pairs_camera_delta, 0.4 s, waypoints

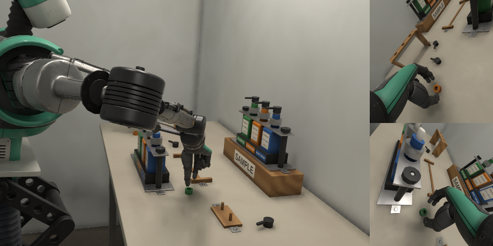R 15 162 1071, -5 96 27, 24 -25 94, 40, tips 15 19 124, 24 74 125, 7 75 126, -10 40 66, -21 39 59. L -216 14 1590, -7 96 26, -97 -13 20, 40, tips 15 -19 124, 23 -75 126, 6 -74 125, -10 -40 66, -21 -39 59. Base. Camera 1293, 6 -96 -27

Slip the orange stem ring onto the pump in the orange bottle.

R: position x=+0 y=+0 z=+0 grip=+1 thumb thumb_x=+0 thumb_y=+0 thumb_z=+0 index index_x=+0 index_y=+0 index_z=+0 middle middle_x=+0 middle_y=+0 middle_z=+0 ring ring_x=+0 ring_y=+1 ring_z=-1 little little_x=-1 little_y=+0 little_z=-1 | L: position x=+0 y=+23 z=+7 rotation rx=+0.1 ry=-0.7 rz=-0.2 grip=-19 thumb thumb_x=+0 thumb_y=-11 thumb_z=+0 index index_x=+0 index_y=+10 index_z=+0 middle middle_x=+0 middle_y=+9 middle_z=+0 ring ring_x=+0 ring_y=+0 ring_z=-1 little little_x=+0 little_y=+0 little_z=+0 | base forward=+0 left=+0 turn_left=+0.0
